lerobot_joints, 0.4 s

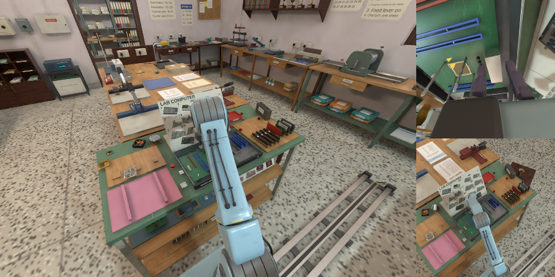R joints 14 48 -11 79 -6 62 -134, 631 -209 63, 0 1 -100, 100 -1 0, 33. Torso joints 446. Base. Camera 13 139 667, 67 -41 -62, -52 -85 0
{"j1.pos": 14.1, "j2.pos": 48.4, "j3.pos": -10.7, "j4.pos": 79.4, "j5.pos": -6.3, "j6.pos": 62.4, "j7.pos": -134.1, "grip.pos": 45, "t1.pos": 446.2, "forward.pos": 0.0, "left.pos": 0.0, "turn_left.pos": 0.0}

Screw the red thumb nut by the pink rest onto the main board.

{"j1.pos": 14.1, "j2.pos": 47.1, "j3.pos": -10.8, "j4.pos": 78.8, "j5.pos": -7.4, "j6.pos": 64.7, "j7.pos": -134.5, "grip.pos": 40, "t1.pos": 446.3, "forward.pos": 0.0, "left.pos": 0.0, "turn_left.pos": 0.0}
